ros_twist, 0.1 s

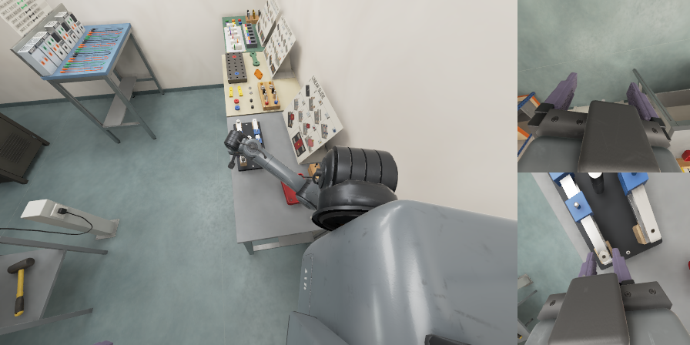R 371 -556 943, 3 -34 -94, -100 -7 0, 32. L 579 275 968, 0 0 -100, 0 -100 0, 94. Base. Head -77 60. Camera 174 -65 1674, 11 -49 -87, -98 -22 0

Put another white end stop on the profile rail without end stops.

right_twist: {linear: {x: 0.000, y: 0.000, z: 0.073}, angular: {x: 0.00, y: 0.00, z: 0.00}}
right_gripper: {position: 0.032}
left_twist: {linear: {x: 0.000, y: 0.000, z: 0.000}, angular: {x: 0.00, y: 0.00, z: 0.00}}
left_gripper: {position: 0.094}
cmd_vel: {linear: {x: 0.000, y: 0.000}, angular: {z: 0.00}}
head: {pan: 0.00, tilt: 0.00}
